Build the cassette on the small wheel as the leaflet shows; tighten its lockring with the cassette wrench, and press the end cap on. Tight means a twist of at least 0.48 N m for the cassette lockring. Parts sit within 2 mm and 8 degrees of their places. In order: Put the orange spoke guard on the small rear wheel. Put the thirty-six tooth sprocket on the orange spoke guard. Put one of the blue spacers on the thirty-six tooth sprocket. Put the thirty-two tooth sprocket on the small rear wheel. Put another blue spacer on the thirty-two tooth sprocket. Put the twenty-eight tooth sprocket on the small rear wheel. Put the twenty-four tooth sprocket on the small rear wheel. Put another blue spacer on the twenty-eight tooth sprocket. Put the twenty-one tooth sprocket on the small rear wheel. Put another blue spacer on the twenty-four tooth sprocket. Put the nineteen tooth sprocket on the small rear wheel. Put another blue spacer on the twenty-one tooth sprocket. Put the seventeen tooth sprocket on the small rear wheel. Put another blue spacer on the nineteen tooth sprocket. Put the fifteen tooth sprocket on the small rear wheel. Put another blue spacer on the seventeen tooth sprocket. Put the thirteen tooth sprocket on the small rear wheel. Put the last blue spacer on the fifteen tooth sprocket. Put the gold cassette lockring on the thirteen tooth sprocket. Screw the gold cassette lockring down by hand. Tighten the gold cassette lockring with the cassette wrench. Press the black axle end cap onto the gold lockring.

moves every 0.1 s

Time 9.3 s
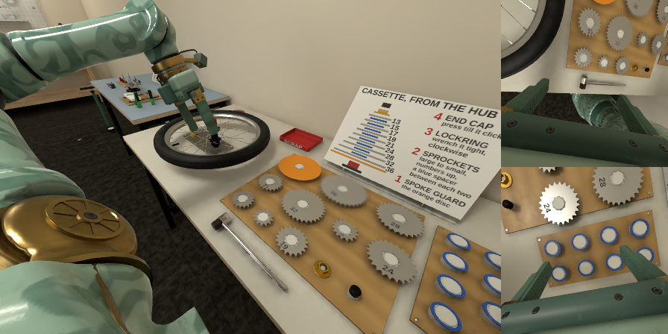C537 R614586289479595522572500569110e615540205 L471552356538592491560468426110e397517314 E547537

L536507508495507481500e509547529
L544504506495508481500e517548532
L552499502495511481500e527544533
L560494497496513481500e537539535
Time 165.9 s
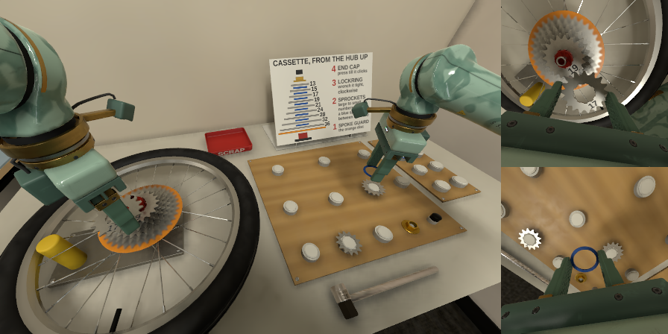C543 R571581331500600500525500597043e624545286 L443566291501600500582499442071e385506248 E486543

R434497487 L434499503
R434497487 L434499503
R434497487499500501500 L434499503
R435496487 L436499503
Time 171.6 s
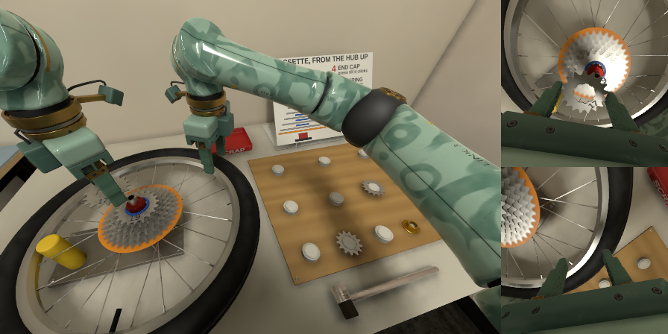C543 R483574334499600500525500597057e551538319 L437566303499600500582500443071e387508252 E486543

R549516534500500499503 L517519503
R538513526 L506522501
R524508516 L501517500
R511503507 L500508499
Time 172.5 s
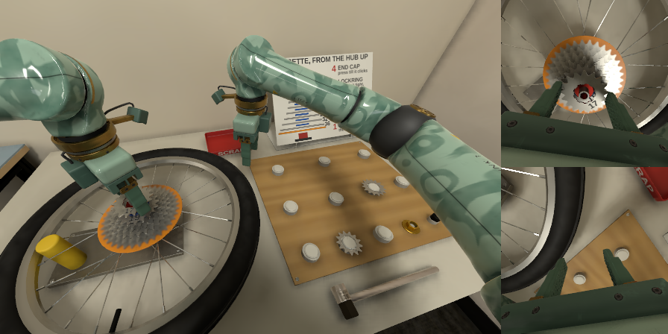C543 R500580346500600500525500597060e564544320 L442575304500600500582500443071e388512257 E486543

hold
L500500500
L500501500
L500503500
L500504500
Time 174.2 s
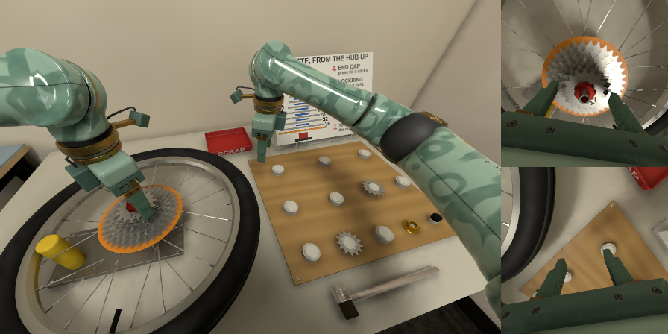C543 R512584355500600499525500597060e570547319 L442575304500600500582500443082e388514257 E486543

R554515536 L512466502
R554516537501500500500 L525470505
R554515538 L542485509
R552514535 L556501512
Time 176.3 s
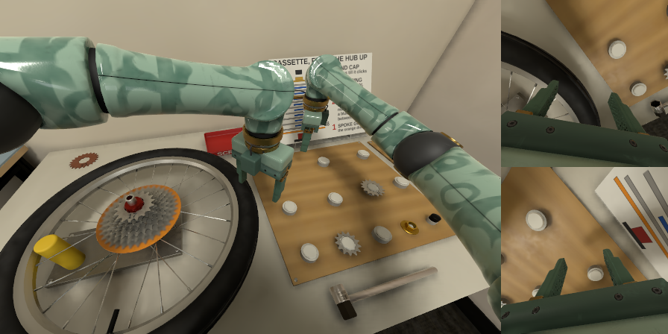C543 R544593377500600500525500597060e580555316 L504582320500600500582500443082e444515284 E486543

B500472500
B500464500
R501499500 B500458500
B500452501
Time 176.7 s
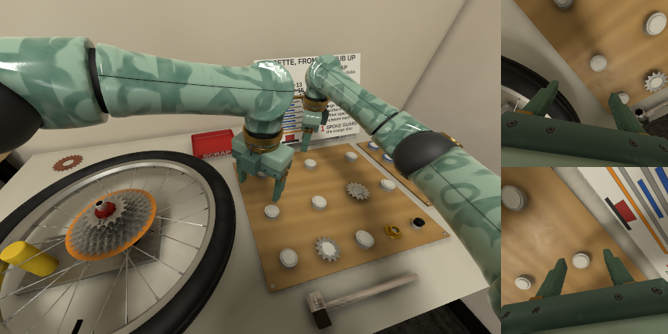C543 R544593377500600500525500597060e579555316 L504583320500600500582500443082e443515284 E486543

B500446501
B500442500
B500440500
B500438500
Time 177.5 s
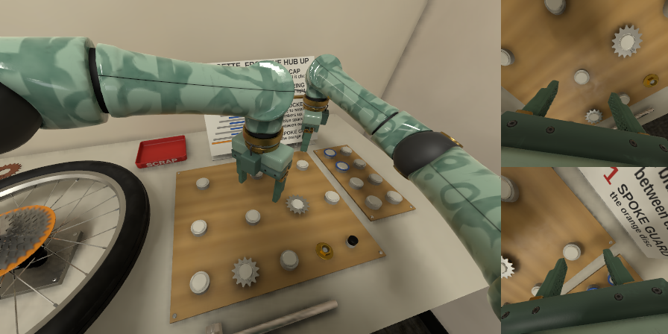C543 R544594377500600500525500597060e579555316 L504583320500600500582500443082e443515284 E486543

B499449501
B499455500
B500461500
B500468500
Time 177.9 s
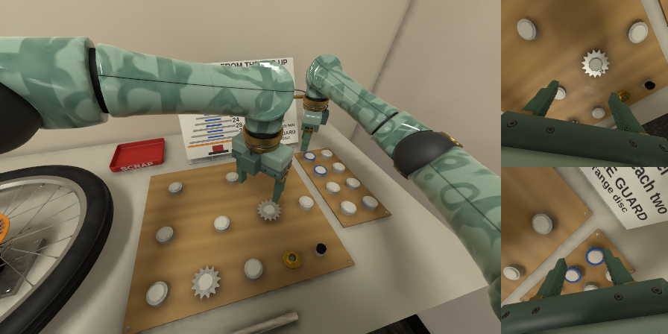C543 R544593378500600500525500597060e578555316 L504583320500600500582500443082e443515284 E486543

L499500500 B500476500
B500485500
B500493500
hold
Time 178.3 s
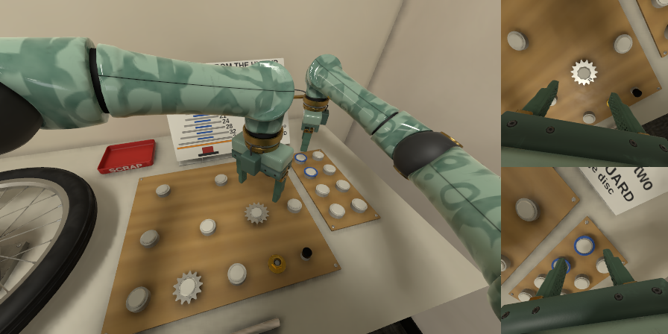C543 R544594377500600500525500597060e579555316 L504583320499600500582500443082e443515284 E486543

hold
hold
hold
L500513500500499500500
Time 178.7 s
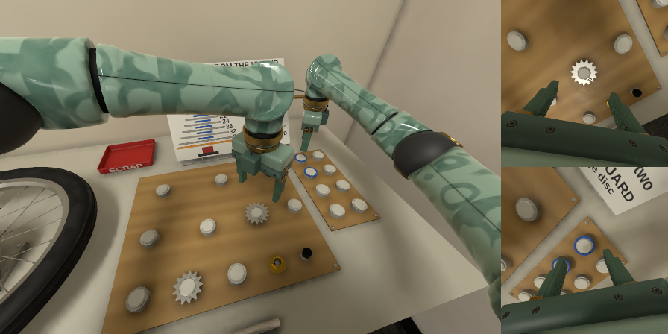C543 R544594377500600500525500597060e579555316 L504583320500600500582500443082e443515284 E486543

R500501499 L500527500500497500500
R500513500 L500540500500496500500
R501524500 L499543500501495500500
R500527499 L499537500501496500500
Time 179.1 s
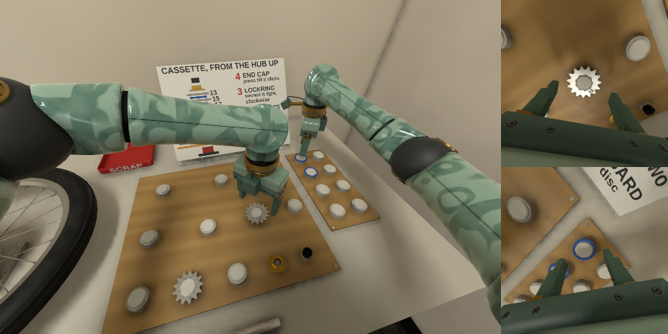C543 R545600377500600500525500597060e579557315 L504600320499600500585500448082e444523286 E486543

R500522499 L500527499
R500518499 L500519499500499499500
R500516499 L500515499
R500509500 L499509500
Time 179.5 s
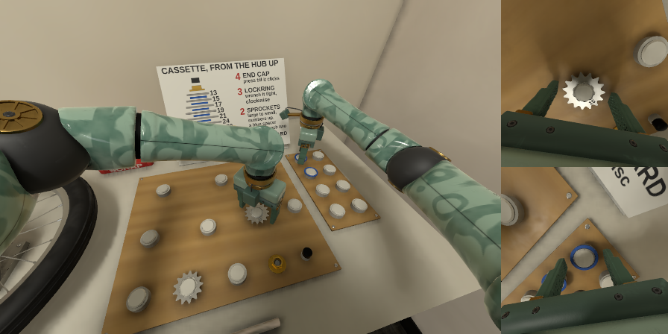C543 R545608377500600500525500597060e578562314 L504608320500600499586500449082e444529287 E486543

R500503499500501500476 L500503499500500500474
hold
hold
R500499500
R500497500 L500498500
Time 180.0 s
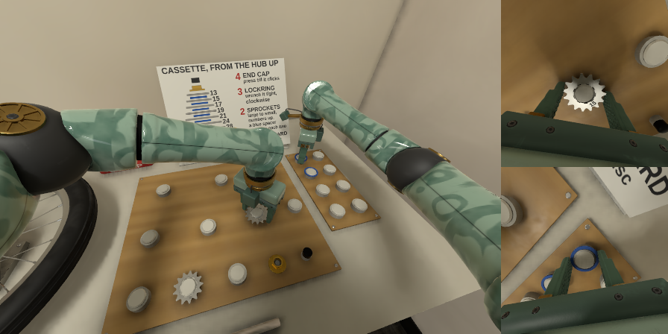C543 R545608377500600500526500597043e578562314 L504608320500600499586500449063e444530287 E486543

R500488500 L500489500501501500492
R500476499500500500490 L500477500
R500460499 L500460499500503500500
R500449499 L500449499499505501500
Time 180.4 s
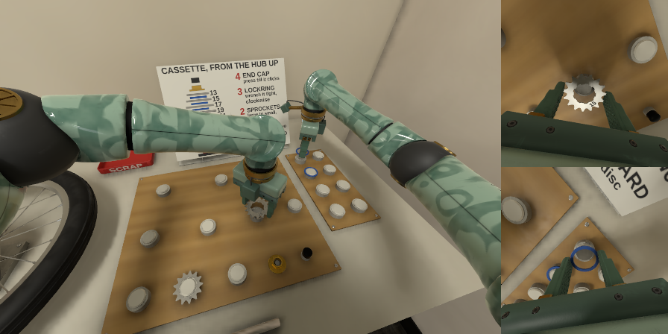C543 R544599377500600500526500597043e579558315 L504599320500600500585500447063e443525286 E486543

R500451499 L500451499499505501500
R500462499500499500500 L501462499500504500500
R500479499 L500479500500502500500
hold
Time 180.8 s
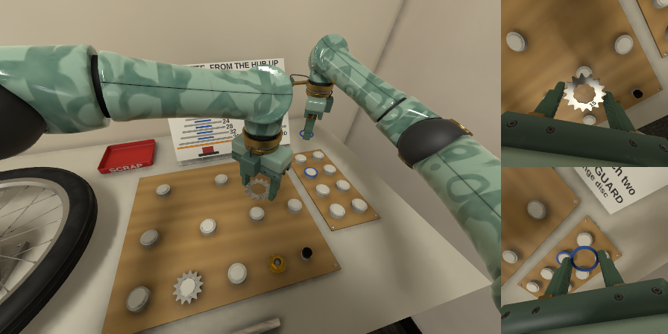C543 R544583378500600500525500597043e579549317 L504583320500600500582500443063e442516284 E486543

hold
hold
hold
B500505500
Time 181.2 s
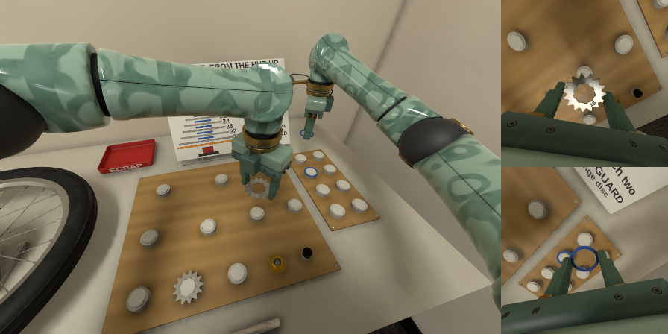C543 R544583377500600500525500597043e579548317 L504583320500600500582500443063e443516284 E486543

R500499500 B500514500
B500525500
B500536500
B500545500
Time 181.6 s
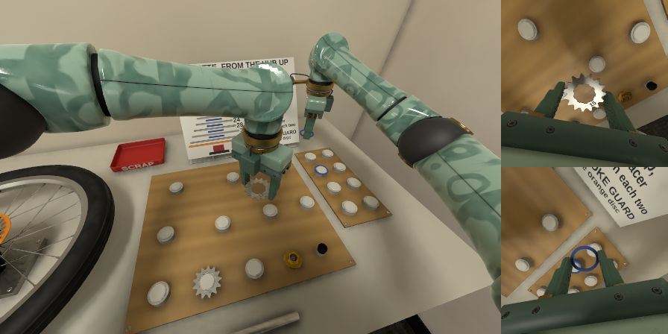C543 R544583378500600500525500597043e580548318 L504583320500600500582500443063e445516285 E486543

B499552499
B499559499
B500565500
R499499499 B500569500
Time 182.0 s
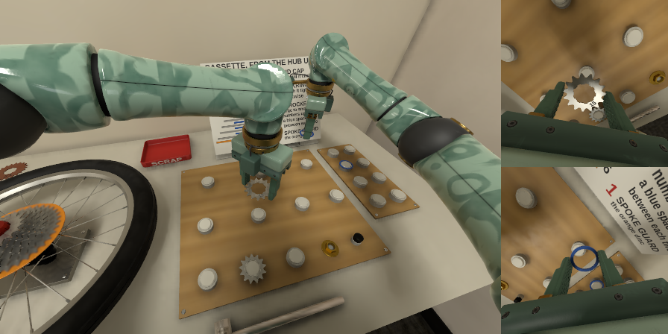C543 R544583378500600500525500597043e582548318 L504583320500600500582500443063e446516285 E486543

B500570500
B499570499
B499568499
B500565500
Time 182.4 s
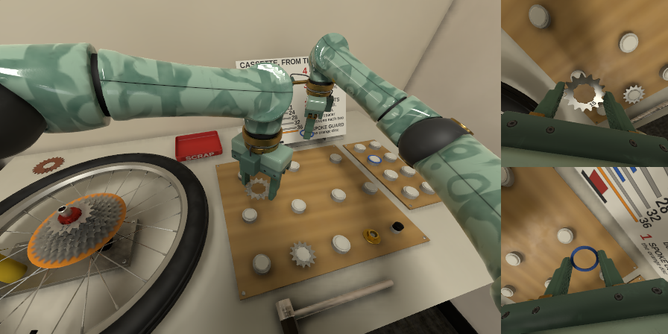C543 R545583378500600500525500597043e582549318 L504583320500600500582500443063e446516285 E486543

B500560500
B500553500
B500544500
B500535500
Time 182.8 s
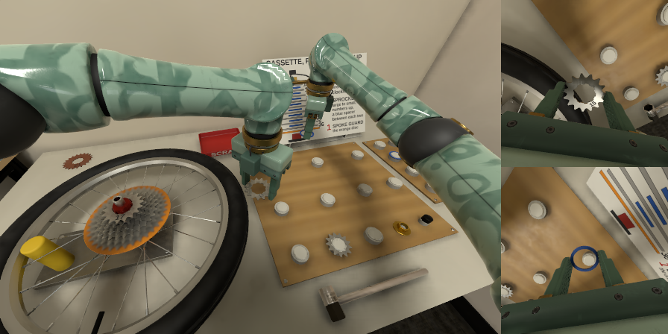C543 R545583378500600500525500597043e581548318 L504583320500600500582500443063e445516285 E486543

B499525500
B499515500
hold
hold
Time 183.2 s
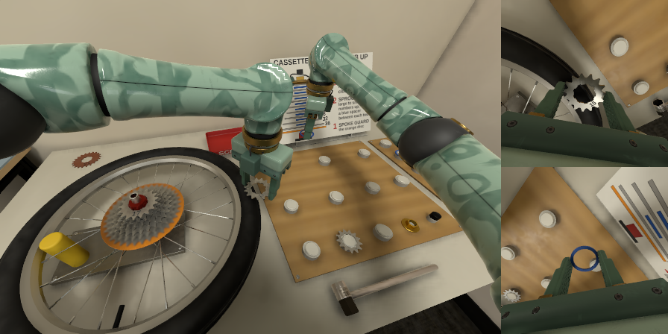C543 R545583378500600500525500597043e579548317 L504583320500600500582500443063e443516284 E486543

hold
hold
hold
R487498490 L486493496
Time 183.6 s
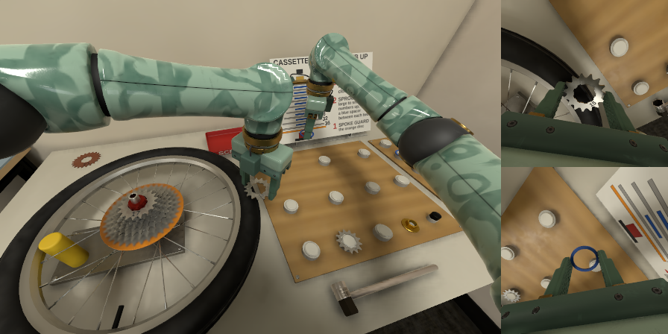C543 R544583377500600500525500597043e579548317 L503583320500600500582500443063e443516284 E486543

R473496481 L470485492
R458493471 L453477489
R449492465 L443472486
R445492461 L438471485
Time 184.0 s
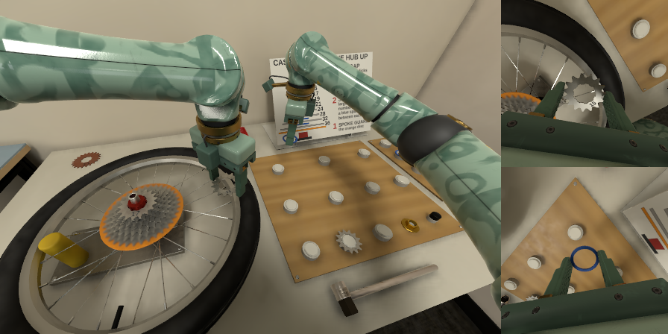C543 R529581367500600501525499597043e578547317 L487575316500600501582500443063e425510279 E486543

R444492460 L436472484
R444491460e475491505 L435478484
R444490460e470490505 L433485484
R444490460e466488504 L432492484
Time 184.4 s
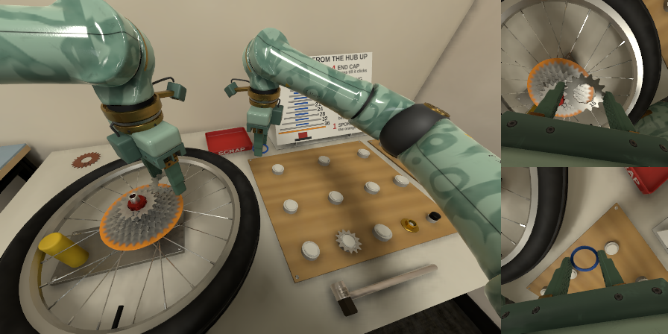C543 R504578349500600501525499597043e568543319 L456566308501600501582500443063e402506266 E486543

R444489460e462487503 L431496483
R444489460 L431498483
R445488461 L431499483
R445488461499500500500 L432499484
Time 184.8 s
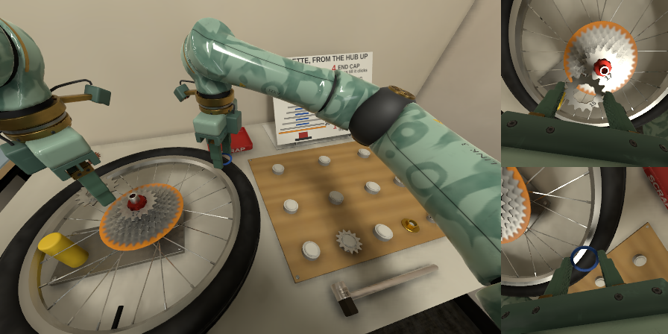C543 R481573332501600501525499597043e552537319 L428565301501600501582500443063e383511249 E486543

R446488461e451486490 L432499483
R446488461e450489486 L432499484
R446488461 L436499485499500501500
R447489462500499501500 L449499487
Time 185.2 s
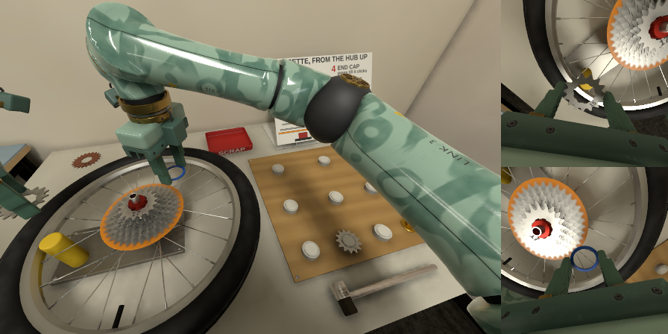C543 R458569316501600500525500597043e530531313 L401566295501600500582500443063e372518231 E486543

R451491465 L464499491
R463501473 L481499495
R476513483 L493499498
R488520492
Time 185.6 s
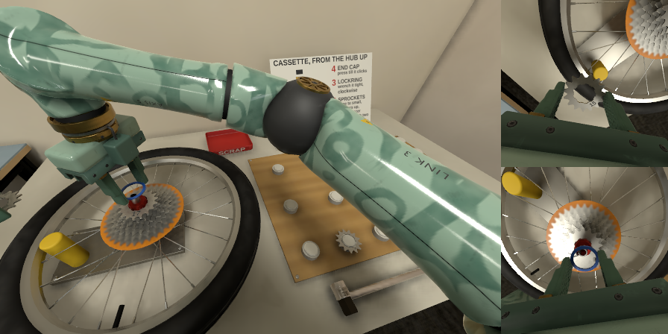C543 R444571306500600500525500597043e515530304 L394566293500600500582500442063e370521226 E486543

R496521497
R500514499
R501505500
hold
hold
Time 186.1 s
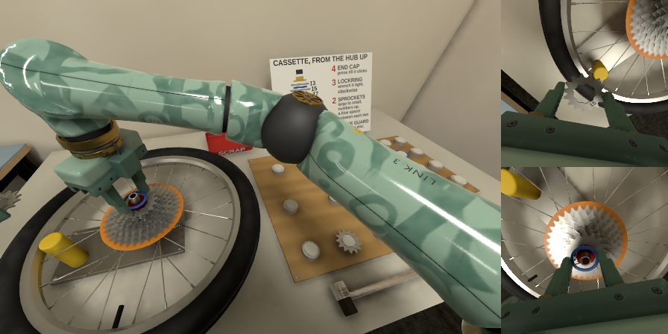C543 R443576306500600500525500597043e515534305 L394566293500600500582500443063e370521226 E486543

R500499500
R500500501
R500501502
R500503501
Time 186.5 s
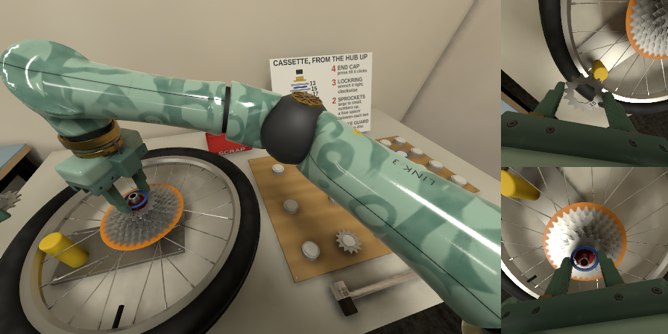C543 R443576307500600500525500597043e514534305 L394566293500600500582500443063e370521226 E486543

R500504500
R500504499
R500504499
R500504500
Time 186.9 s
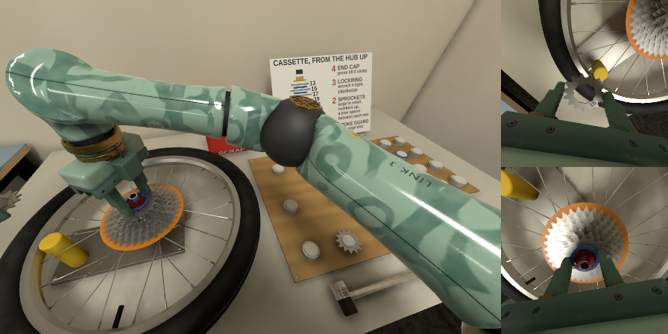C543 R443578306500600500525500597043e514535305 L394566293500600500582500443063e370521226 E486543

R501503500
hold
hold
hold
R500500500500500500511
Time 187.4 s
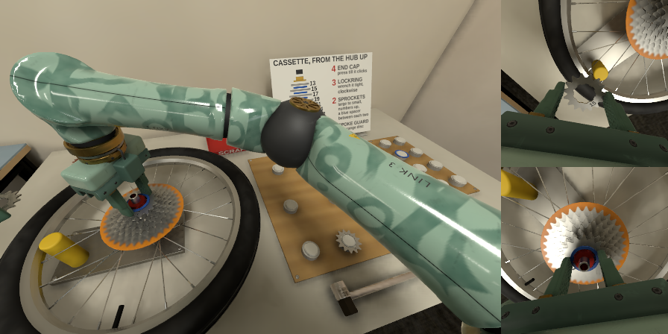C543 R443579306500600500525500597043e515536305 L394566293500600500582500443063e370521226 E486543

hold
hold
hold
R501491499
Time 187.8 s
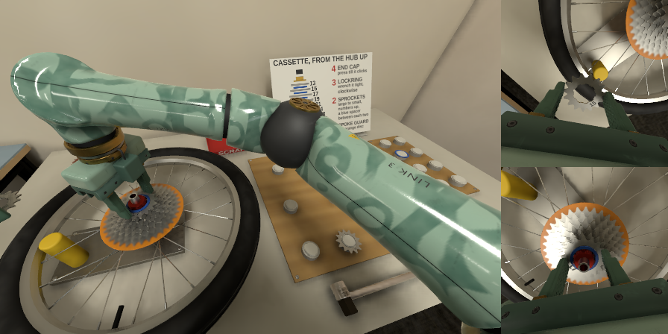C543 R443579307500600500525500597054e514536305 L394566293500600500582500443063e370521226 E486543

R501477499e498488498
R507468502 L508499501
R519469506 L521499504
R535478514 L538499509
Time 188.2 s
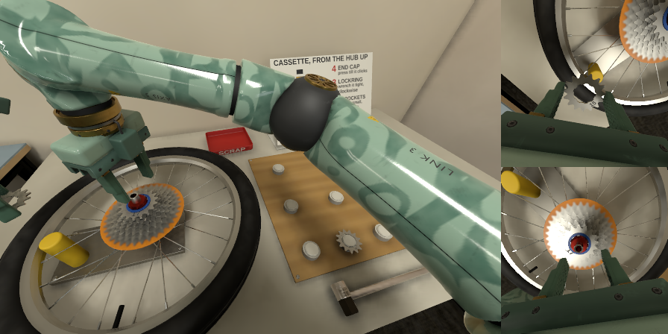C543 R448567308500600500525500597054e517529306 L400565294499600500582500443063e371520228 E486543

R550494521 L552499512
R559507525 L560499514
R562514525e559515523 L562499514500500499500
R561516524500501499503e559519517 L561499514
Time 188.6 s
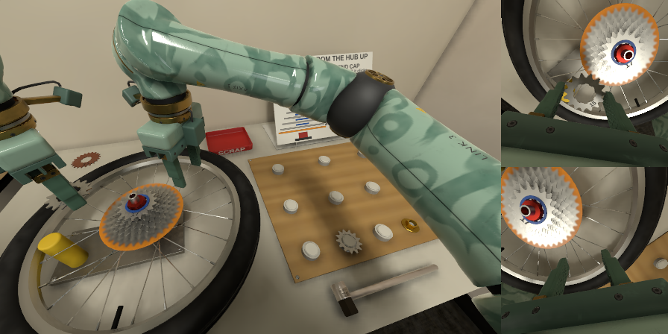C543 R472569318499600500525500597054e539531316 L424565300499600500582500443063e378513242 E486543

R561517524e558519511 L558501513
R561518524e557519506 L548506510
R561519524 L532513507
R554517522 L517519504
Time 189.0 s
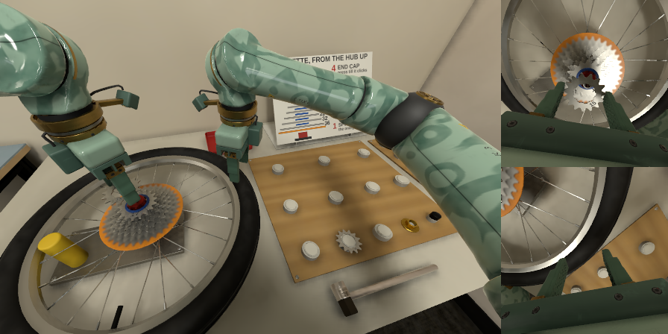C543 R496577329499600500526500597057e563539320 L441569305500600499582500443063e388510256 E486543

R542512517 L506522501
R527507510 L501517499
R512503504 L500508499
hold
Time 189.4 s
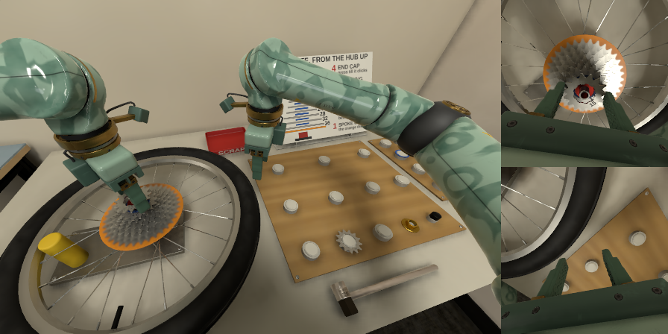C543 R506579333500600500525500597057e574542318 L442575305500600500582500443063e388514258 E486543

hold
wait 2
L500500500
L500501500
L500503500
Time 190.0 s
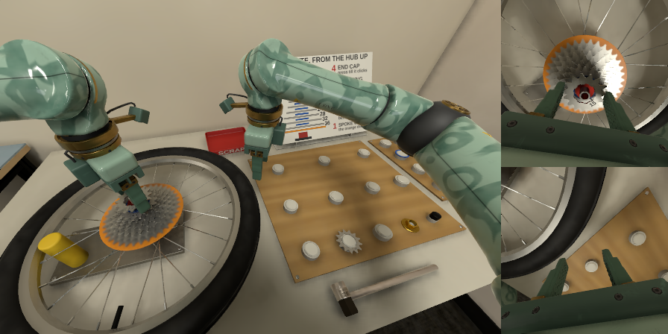C543 R506580333500600500525500597057e574542318 L442575305500600500582500443063e388514258 E486543

L500504499
L501504499
L501504499
L500505500
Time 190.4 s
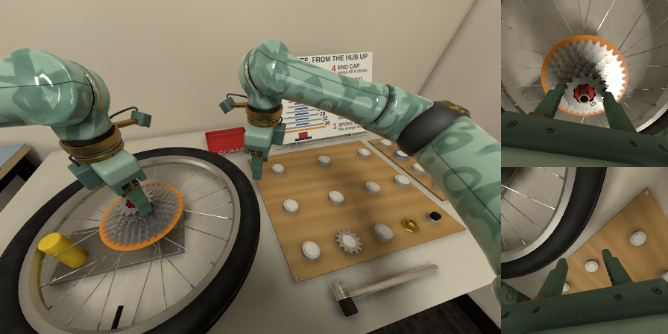C543 R506580333500600500525500597057e574542318 L442577305500600500582500443063e388515258 E486543

hold
hold
L500500499
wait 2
R514503505 L500499499500500500511
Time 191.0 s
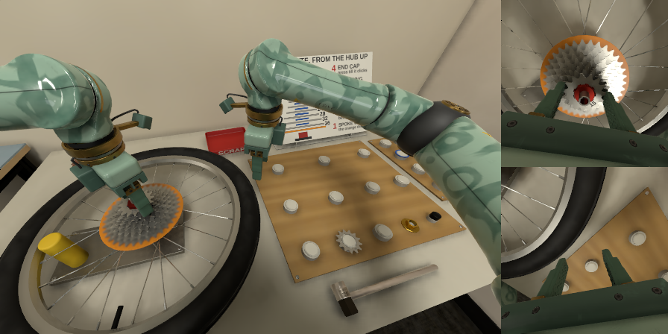C543 R506580333500600500525500597057e574542318 L442578305500600500582500443063e388516259 E486543

R530506512e524511494 L500497499
R546508519e535515489 L501483499
R555508522501500500503 L504470499
R560508524501500500500 L518468494
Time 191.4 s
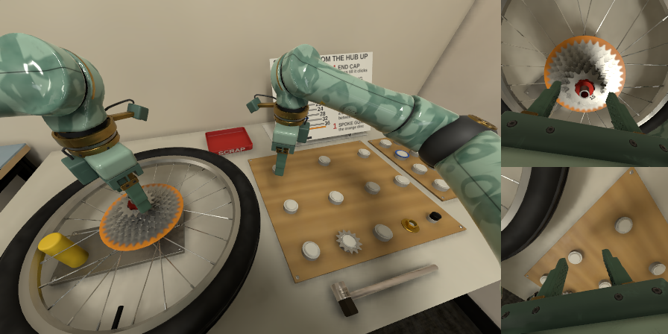C543 R523583340500600500525500597059e587547314 L442572305500600500582500443074e389512257 E486543

R561509524 L535477489
R561509525 L552492486
R561508525e528510482 L563505483
R561508525e523511483 L567514481
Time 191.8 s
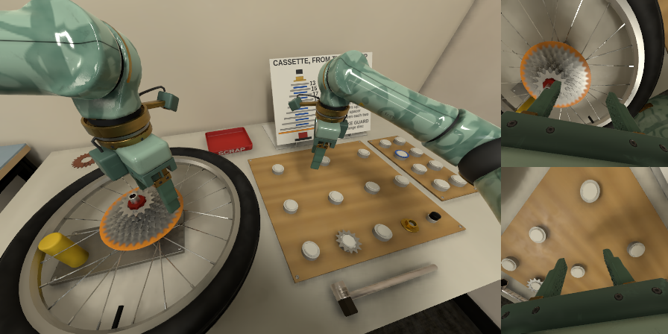C543 R548587351499600500525501597060e602551307 L462567300500600500582500443074e401505264 E486543

R561509524 L566518481
R561508524 L565520481
R560508525 L566521481501499499500
R558508524 L565521482
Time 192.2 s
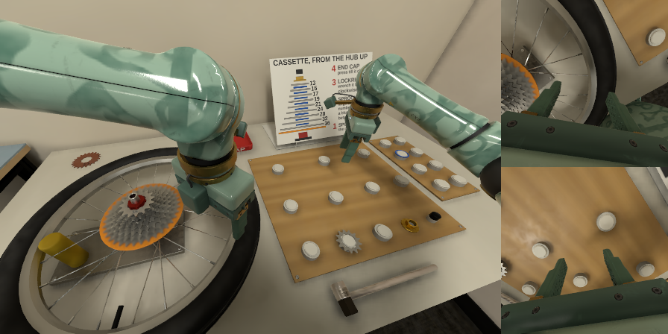C543 R573590362500600499525501597060e609554302 L490575293499600500582501443074e423503275 E486543

R555508522 L562520483
R543506517 L550516486
R529504512 L536511490
R513501507 L518506494
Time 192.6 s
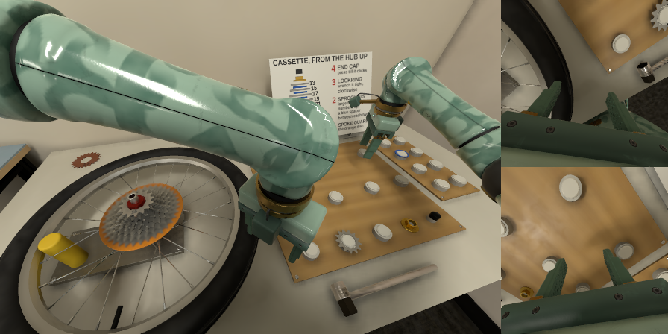C543 R591593369499600499525501597060e608554301 L509582288499600500582501443074e443506280 E486543

R503500503 L506502498
hold
hold
hold
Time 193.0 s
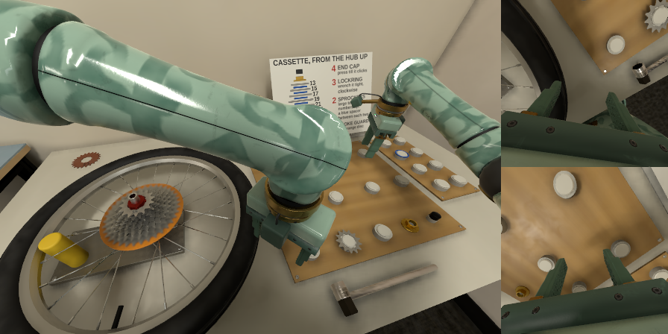C543 R593593370500600499525501597060e608555302 L513583287500600500582500443074e444506280 E486543

hold
B500498500
R500499499 B500490500
B501479500
B501468500
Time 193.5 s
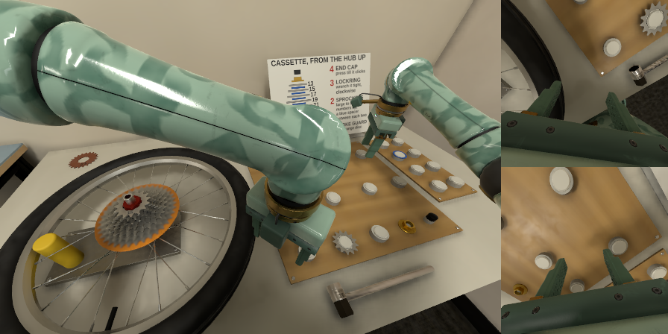C543 R593593370500600500525500597060e609555302 L513583287501600500582500443074e445506280 E486543

B502459500
B502453500
B502449500
B502448500
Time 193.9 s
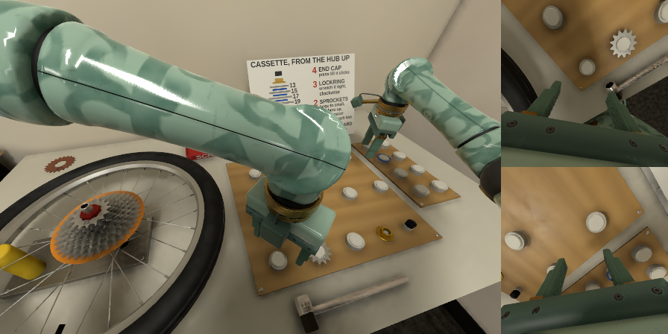C543 R593593370500600499525500597060e609555301 L513583287500600500582500443074e444506280 E486543

B502449500
B501454500
B501461500
B501470500
